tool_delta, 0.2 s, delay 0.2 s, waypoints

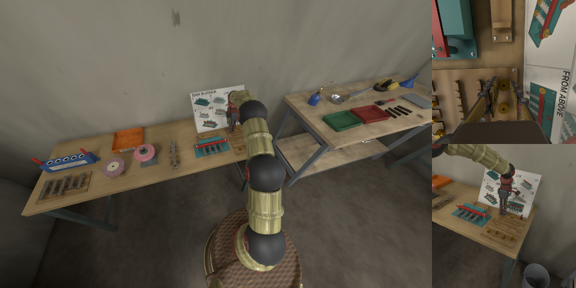R 118 811 805, 0 100 0, -29 0 96, 27. Camera 841, 0 78 62, 100 0 0

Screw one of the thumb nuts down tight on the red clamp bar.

R537449460500500433490
